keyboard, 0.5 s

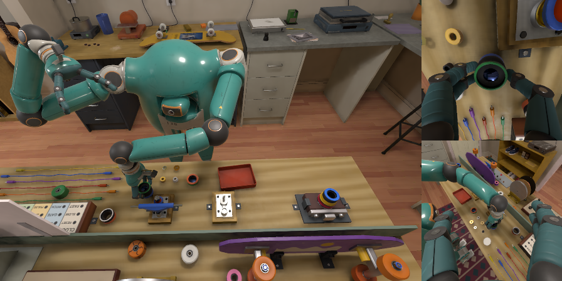R -374 329 489, 66 53 -53, -57 -10 -81, 126, tips 0 -75 146, 12 74 147, -12 74 147. L -297 701 385, 0 100 1, -12 1 -99, 43, tips 0 30 145, 12 -30 147, -12 -30 147. Base. Camera 1543, -3 74 67, 100 4 0

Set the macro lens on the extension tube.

L> d29 r88 s4 k1 q7 j4 x15 thumb 0 -1 0 index 0 1 0 middle 0 2 0
